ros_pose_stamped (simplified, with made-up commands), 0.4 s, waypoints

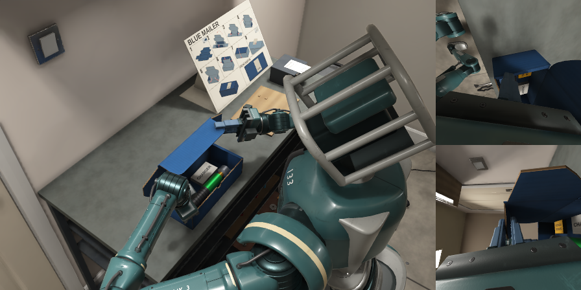R 441 -117 186, 58 80 16, 24 1 -97, 12. L 381 119 88, 19 -34 -92, 92 -27 29, 0. Base. Camera -71 588 979, 42 -57 -70, -80 -59 1
right_pose: {position: {x: 0.4405, y: -0.1170, z: 0.1861}, orientation: {x: -0.634, y: 0.139, z: -0.301, w: 0.698}}
right_gripper: {position: 0.0120}
left_pose: {position: {x: 0.3814, y: 0.1185, z: 0.0880}, orientation: {x: 0.796, y: 0.572, z: -0.025, w: 0.198}}
left_gripper: {position: 0.0000}
base: {forward: 0.0000, left: 0.0000, turn_left: 0.000}

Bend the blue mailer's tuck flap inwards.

right_pose: {position: {x: 0.4420, y: -0.1159, z: 0.1956}, orientation: {x: -0.674, y: 0.236, z: -0.205, w: 0.670}}
right_gripper: {position: 0.0388}
left_pose: {position: {x: 0.3804, y: 0.1198, z: 0.0816}, orientation: {x: 0.797, y: 0.573, z: -0.026, w: 0.190}}
base: {forward: -0.0006, left: -0.0010, turn_left: 0.000}
